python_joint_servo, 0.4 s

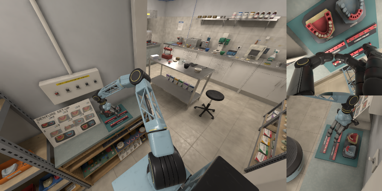R joints 24 64 52 88 120 -65 -16, 781 73 80, -7 -12 -99, -46 -88 14, 1, tips 0 -14 158, 30 94 176, 0 10 160, -30 94 176. Torso joints 632. Camera 11 155 914, 63 -44 -64, -57 -82 0
arm.servo_j([0.416, 1.124, 0.910, 1.541, 2.099, -1.139, -0.273])
arm.gripper.move(0.001)
arm.move_thumb(0.000, -0.014, 0.158)
arm.move_index(0.030, 0.094, 0.176)
arm.move_middle(0.000, 0.010, 0.160)
arm.move_ring(-0.030, 0.094, 0.176)
torso.move(0.632)

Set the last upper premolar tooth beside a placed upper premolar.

arm.servo_j([0.381, 1.179, 0.953, 1.443, 1.995, -1.175, -0.725])
arm.move_thumb(0.000, -0.010, 0.156)
arm.move_index(0.030, 0.095, 0.176)
arm.move_middle(0.000, 0.005, 0.158)
